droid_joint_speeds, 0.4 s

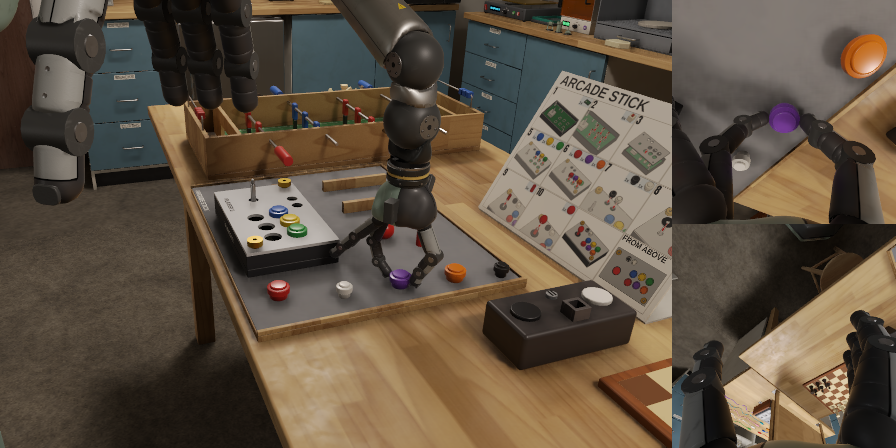R joints -39 139 48 111 -73 32 61, 493 -266 417, 0 0 -100, 0 100 0, 126, tips 0 -75 145, 23 74 147, 0 74 147, -23 74 147. L joints 82 33 -119 74 -55 2 -66, 570 272 37, 0 0 -100, 94 -34 0, 31, tips 0 25 145, 23 -102 129, 0 -23 147, -23 -103 129. Torso joints 853. Base. Camera 655 -545 507, -20 88 -44, 97 23 2

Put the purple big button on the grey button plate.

[0.00, 0.00, 0.00, 0.00, 0.00, 0.00, 0.00, 0.00, 0.000, 0.000, 0.000, 0.000, 0.000, 0.000, 0.000, 0.000, 0.000, 0.000, 0.000, 0.000, 0.17, 0.13, 0.05, 0.25, -0.15, -0.02, 0.08, 0.90, 0.000, -0.022, -0.009, 0.000, 0.014, 0.011, 0.000, 0.037, -0.016, 0.000, 0.015, 0.012, 0.000, 0.000, 0.000, 0.000]
